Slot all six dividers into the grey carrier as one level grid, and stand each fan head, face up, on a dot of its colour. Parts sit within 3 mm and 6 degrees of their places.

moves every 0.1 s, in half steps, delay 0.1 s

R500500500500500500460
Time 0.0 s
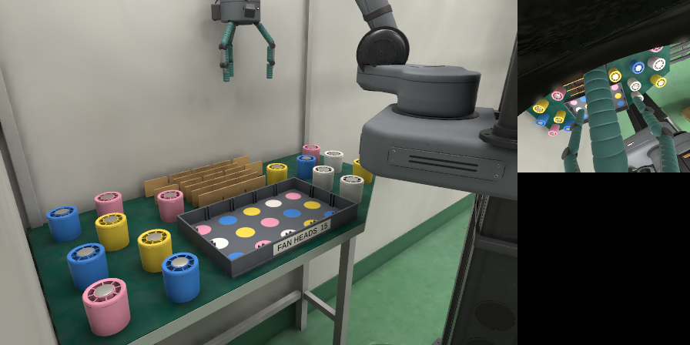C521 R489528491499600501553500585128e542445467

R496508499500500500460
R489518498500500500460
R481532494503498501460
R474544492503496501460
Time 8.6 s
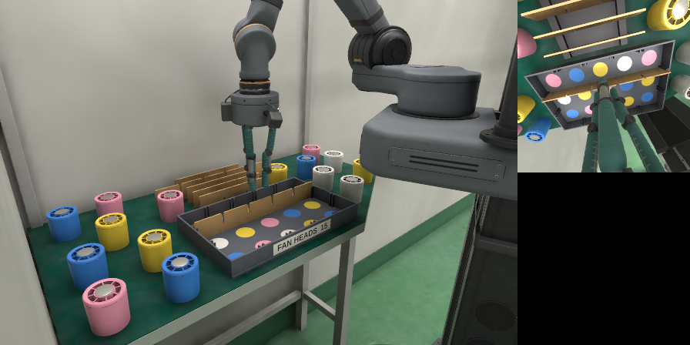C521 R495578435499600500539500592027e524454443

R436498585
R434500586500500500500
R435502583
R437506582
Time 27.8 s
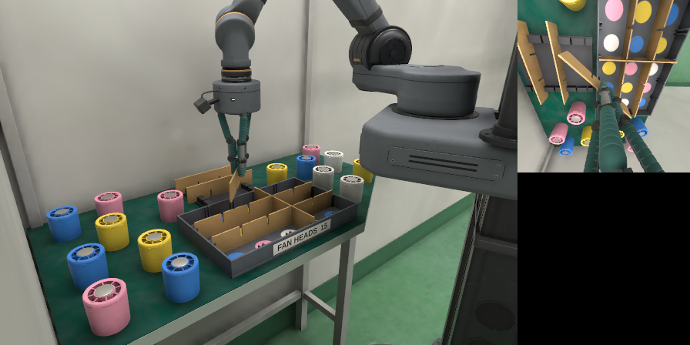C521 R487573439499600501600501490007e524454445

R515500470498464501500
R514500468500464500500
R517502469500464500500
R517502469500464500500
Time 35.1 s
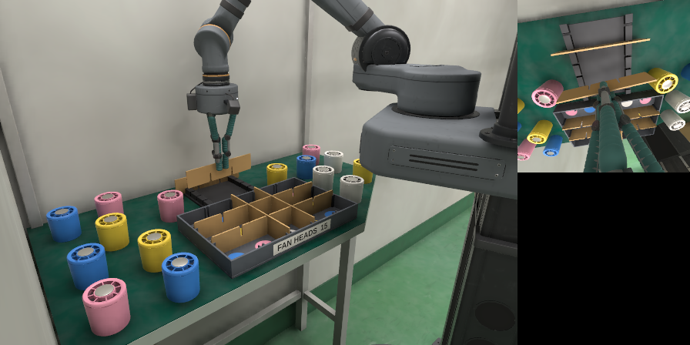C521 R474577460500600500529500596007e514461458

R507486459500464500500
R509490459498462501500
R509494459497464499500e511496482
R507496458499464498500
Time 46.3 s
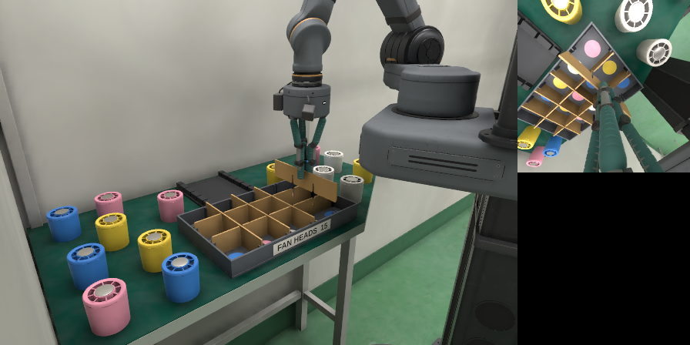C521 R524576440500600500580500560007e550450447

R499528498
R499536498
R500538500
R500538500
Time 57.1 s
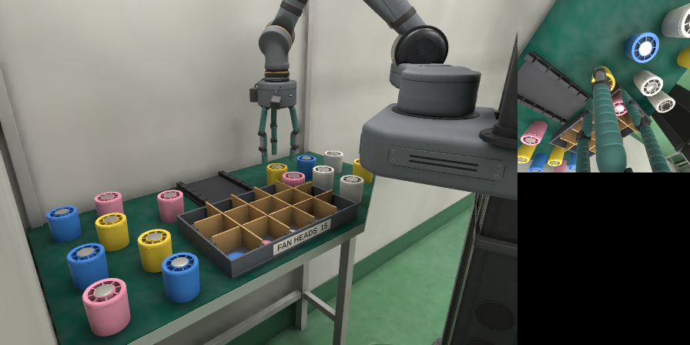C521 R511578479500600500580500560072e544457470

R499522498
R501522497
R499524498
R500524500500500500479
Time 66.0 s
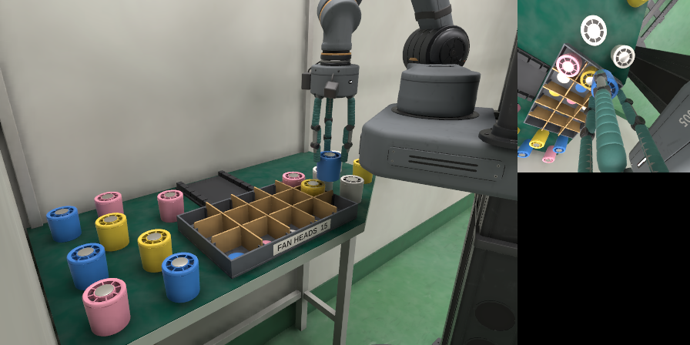C521 R540566442499600501589500545055e573444449

R504504450497500499500
R502502474
hold
hold
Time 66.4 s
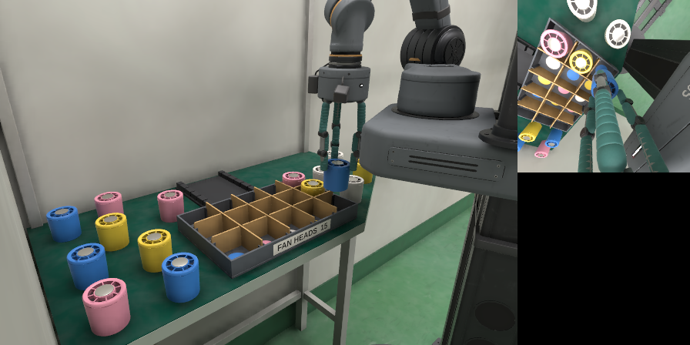C521 R541567431499600500589501545055e572445445

hold
R497520499
R497542499
R497558499
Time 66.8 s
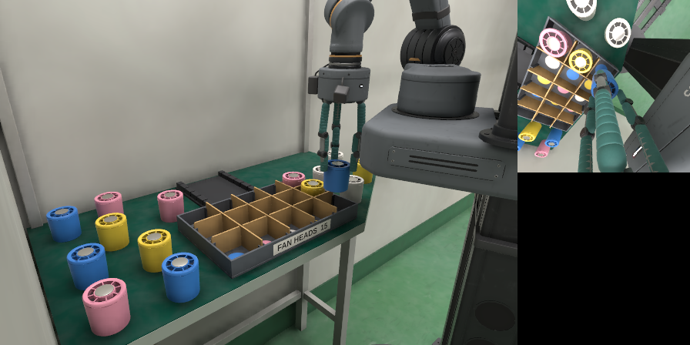C521 R541568431499600500589501545055e571445444

R500564500501500502500
R501558502
R500546500
R500524500
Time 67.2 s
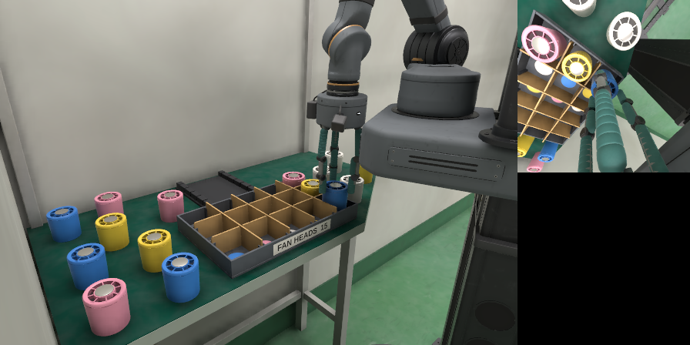C521 R541581431499600500589501545055e560452439

hold
hold
hold
R500500500500500500510
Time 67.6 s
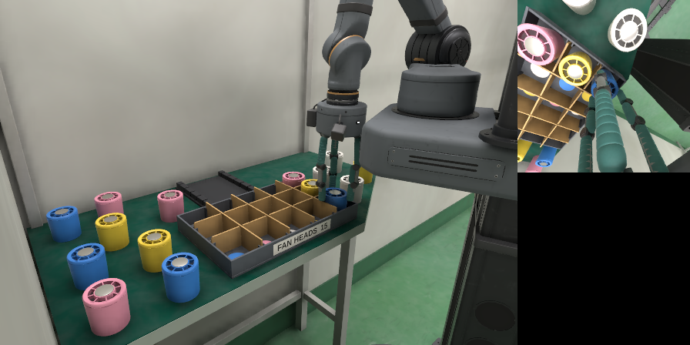C521 R541584431499600500589501545055e558455438

R500500500500500500508
hold
hold
R500498500
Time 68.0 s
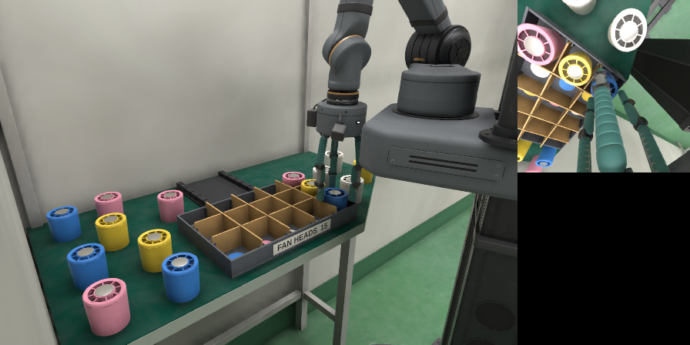C521 R541584431499600500589501545064e558455438

R500484500
R501468502
R510462516
R520466533500500500508
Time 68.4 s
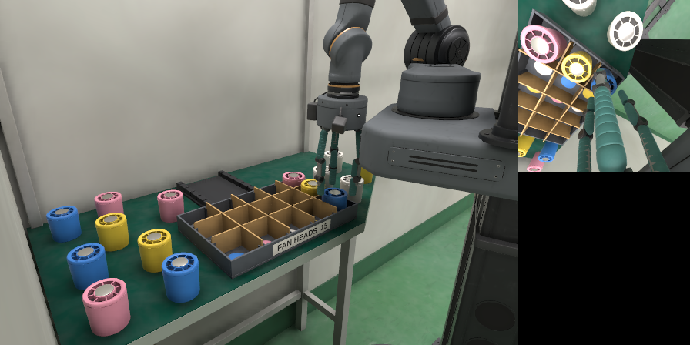C521 R541580431498600500589502546064e561452439

R534476558
R545486578501500497500
R553492588
R555496589
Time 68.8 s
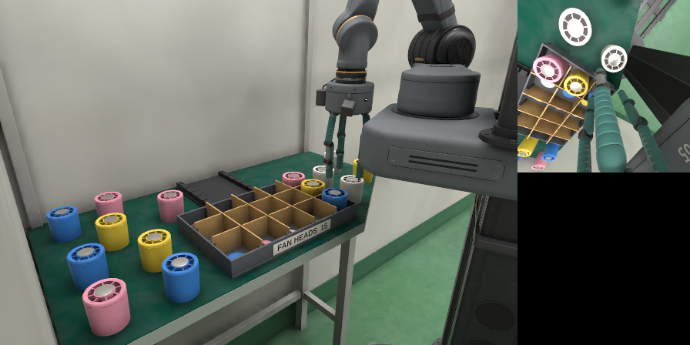C521 R548575444499600500589501546064e569447447

R555498589
R552500592
R550502593501500497500
R552502592
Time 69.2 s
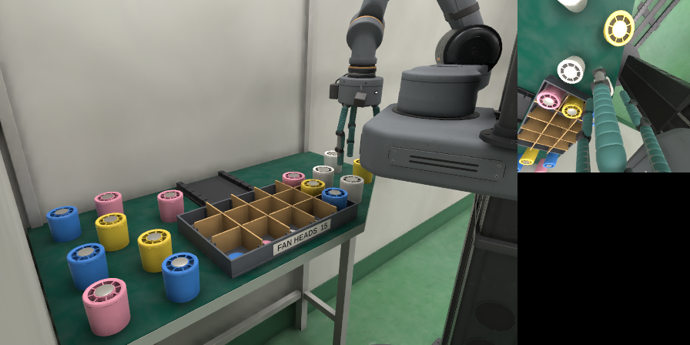C521 R560575464499600500589501546072e581446456

R552504590
R549508583e530512538
R536512564
R525512542
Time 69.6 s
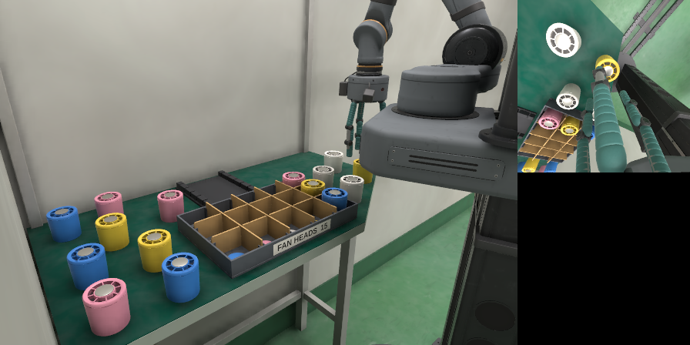C521 R571576482499600499589501546072e587448466

R511508521
hold
hold
hold
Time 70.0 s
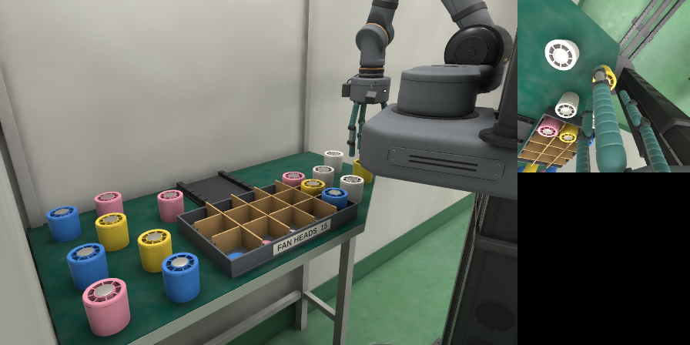C521 R573577485500600500589500546072e589449469

R500510500500500500500
R503520501
R504524501
R502522499
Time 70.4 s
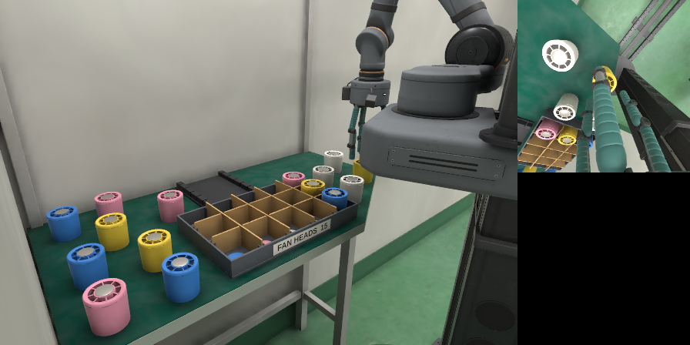C521 R573580485500600500589500546072e587451470

R502524499
R500526500500500500479
R500518500
R500508500
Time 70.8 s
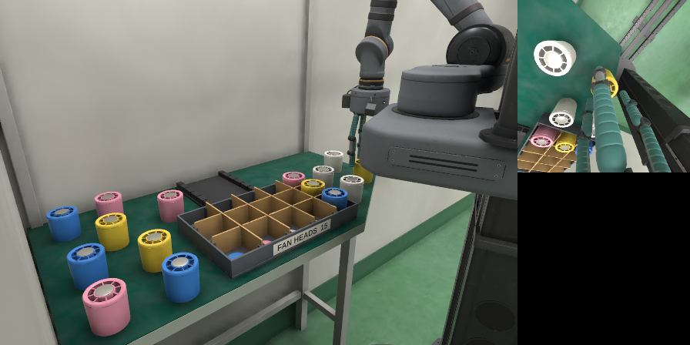C521 R574585485500600500589500545071e584454474

R500502500
hold
hold
R500498500
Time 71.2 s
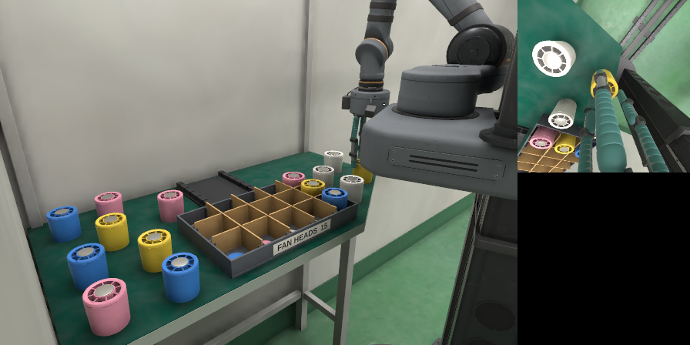C521 R574586485500600500589500546056e584455475

R500482500500500500493
R499462498500500500504
R496444493
R491434486
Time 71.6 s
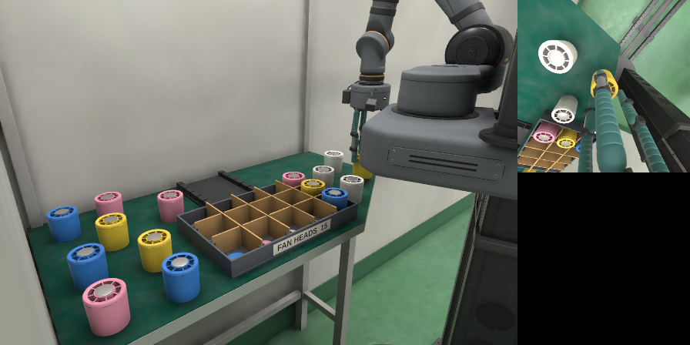C521 R574580485500600500589500546056e586452472

R480438473
R468450456
R455464437
R445476426
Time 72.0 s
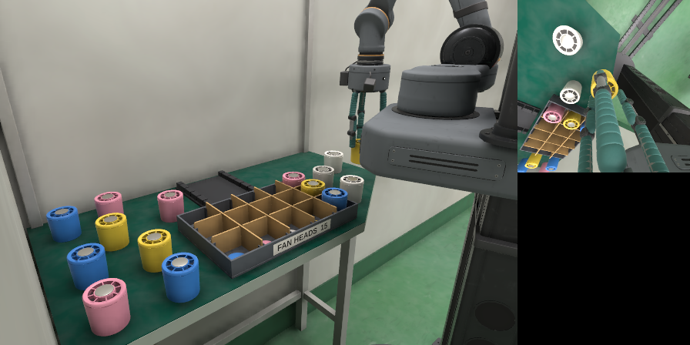C521 R568568478500600501589500545056e592444461

R440488417
R438496411
R438500409
R438500409
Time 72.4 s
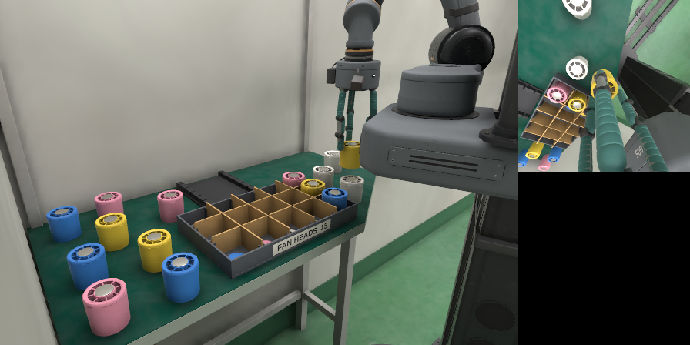C521 R556565460500600501589499546056e588442454

R438502409
R438502409
R436502410
R436500412
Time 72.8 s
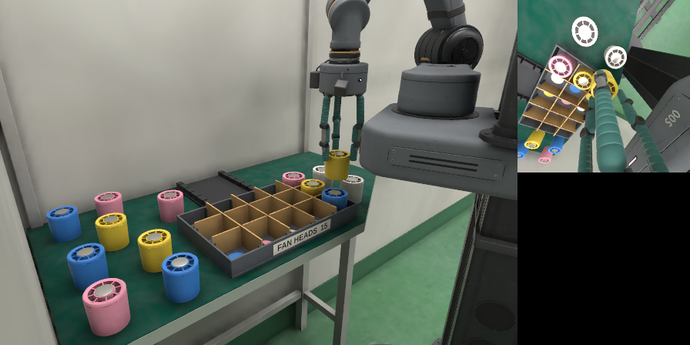C521 R543566442500600501589499546056e578444449

R439502413e435510476
R443502418e429506478
R454504438e442504479
R469504458e461504484
